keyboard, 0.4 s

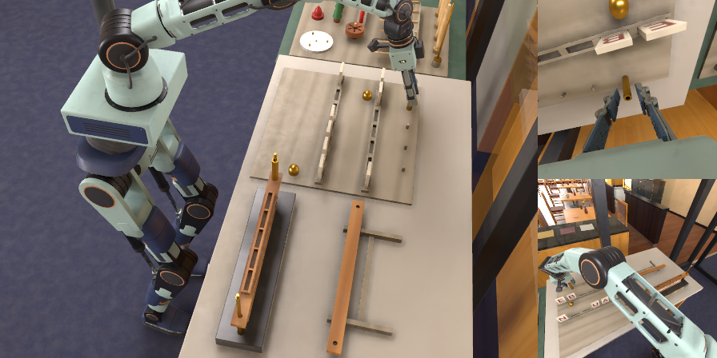R 404 1078 1189, 34 94 -7, 20 0 98, 36. Base. Camera 1145, 0 77 63, 100 0 0

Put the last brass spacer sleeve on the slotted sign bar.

> x35
